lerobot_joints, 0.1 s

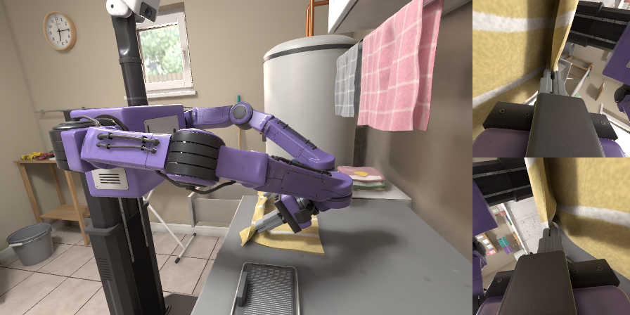R joints 89 14 63 55 22 -149 10, 446 -118 896, -84 2 -54, 54 -1 -84, 2. L joints 99 -7 25 46 51 -142 -11, 450 77 895, -84 2 -54, -54 1 84, 5. Torso joints 735. Base. Camera 508 -629 1222, -22 94 -25, 98 21 -6
{"right_j1.pos": 88.9, "right_j2.pos": 13.9, "right_j3.pos": 62.5, "right_j4.pos": 54.6, "right_j5.pos": 22.3, "right_j6.pos": -149.1, "right_j7.pos": 10.1, "right_grip.pos": 3, "left_j1.pos": 98.8, "left_j2.pos": -7.2, "left_j3.pos": 24.9, "left_j4.pos": 45.8, "left_j5.pos": 50.5, "left_j6.pos": -141.9, "left_j7.pos": -11.5, "left_grip.pos": 6, "t1.pos": 735.1, "forward.pos": 0.0, "left.pos": 0.0, "turn_left.pos": 0.0}

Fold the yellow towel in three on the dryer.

{"right_j1.pos": 88.2, "right_j2.pos": 10.3, "right_j3.pos": 60.7, "right_j4.pos": 47.6, "right_j5.pos": 25.6, "right_j6.pos": -153.3, "right_j7.pos": 9.8, "right_grip.pos": 0, "left_j1.pos": 94.4, "left_j2.pos": -8.5, "left_j3.pos": 25.1, "left_j4.pos": 36.9, "left_j5.pos": 54.7, "left_j6.pos": -149.4, "left_j7.pos": -6.1, "left_grip.pos": 7, "t1.pos": 735.1, "forward.pos": 0.0, "left.pos": 0.0, "turn_left.pos": 0.0}
